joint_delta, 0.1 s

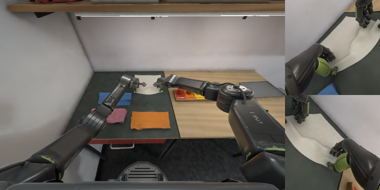R joints 76 24 -103 60 -125 30 -134, 677 -138 838, 12 3 -99, 96 24 12, 28, tips 15 25 124, 21 67 125, 4 67 125, -13 68 122, -28 70 109. L joints 48 0 -32 54 14 -54 14, 676 47 837, 11 -3 -99, -96 24 -11, 26, tips 15 -26 124, 21 -67 125, 4 -67 126, -13 -67 122, -28 -69 109. Torso joints 448. Base. Head 0 49. Camera 102 -1 1414, 66 0 -75, 0 -100 0

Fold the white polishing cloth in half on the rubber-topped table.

R501483495467551502454516t500488500i500502500m500502500r500502500l500502500 L517491500464508500490521t500516500i500497500m500497500r500497500l500498500 B500500500
